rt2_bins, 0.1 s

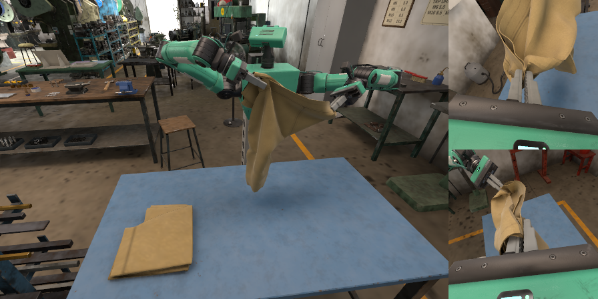R 645 -187 1351, 21 86 -46, 97 -23 1, 4. L 625 94 1244, 48 -78 -40, -82 -24 -51, 5. Base. Camera 1361 -388 1564, -84 8 -54, 11 99 -1

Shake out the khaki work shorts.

0 126 132 137 118 130 131 243 128 126 120 119 135 128 255 128 128 128
